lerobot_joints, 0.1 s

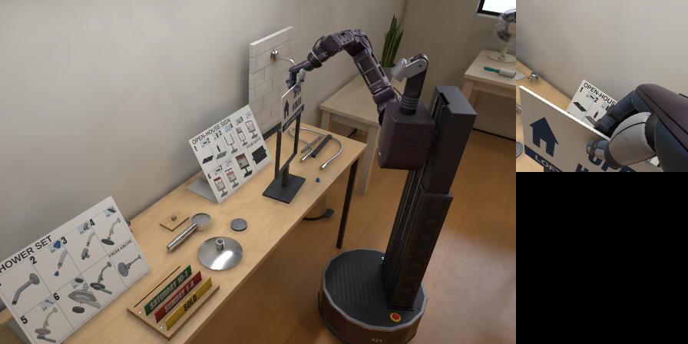R joints 145 31 -106 100 102 -72 92, 480 -23 501, 12 37 -92, 96 -26 2, 0, tips 13 34 104, 18 45 105, 4 44 104, -11 42 102, -22 42 92. Torso joints 630. Base. Camera 491 1464 1161, 6 -81 -58, -100 -9 3
{"j1.pos": 144.9, "j2.pos": 31.1, "j3.pos": -105.6, "j4.pos": 100.1, "j5.pos": 101.6, "j6.pos": -71.5, "j7.pos": 91.9, "grip.pos": 0, "thumb_x.pos": 13.0, "thumb_y.pos": 33.6, "thumb_z.pos": 104.3, "index_x.pos": 17.5, "index_y.pos": 45.2, "index_z.pos": 105.2, "middle_x.pos": 3.8, "middle_y.pos": 44.0, "middle_z.pos": 104.2, "ring_x.pos": -10.6, "ring_y.pos": 42.2, "ring_z.pos": 102.1, "little_x.pos": -22.5, "little_y.pos": 41.6, "little_z.pos": 91.8, "t1.pos": 630.0, "forward.pos": 0.0, "left.pos": 0.0, "turn_left.pos": 0.0}

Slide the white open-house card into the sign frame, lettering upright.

{"j1.pos": 145.8, "j2.pos": 35.6, "j3.pos": -106.7, "j4.pos": 100.5, "j5.pos": 101.3, "j6.pos": -71.1, "j7.pos": 85.8, "grip.pos": 0, "thumb_x.pos": 12.3, "thumb_y.pos": 45.6, "thumb_z.pos": 99.5, "index_x.pos": 17.0, "index_y.pos": 37.2, "index_z.pos": 102.1, "middle_x.pos": 3.9, "middle_y.pos": 41.0, "middle_z.pos": 102.5, "ring_x.pos": -10.4, "ring_y.pos": 40.9, "ring_z.pos": 101.6, "little_x.pos": -22.5, "little_y.pos": 41.5, "little_z.pos": 91.8, "t1.pos": 630.5, "forward.pos": 0.0, "left.pos": 0.1, "turn_left.pos": 0.0}
